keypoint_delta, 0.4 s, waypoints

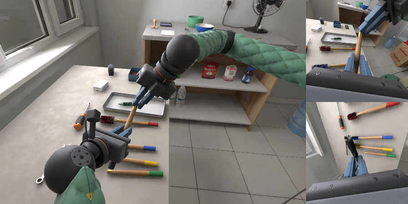R -33 325 433, -56 83 0, 82 56 6, 11. L -69 377 364, 36 37 86, 92 0 -38, 16. Camera 577, 3 59 81, 100 -4 0

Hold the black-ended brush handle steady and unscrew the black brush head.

R543548518444417461408415474 L501500501485500507515500494
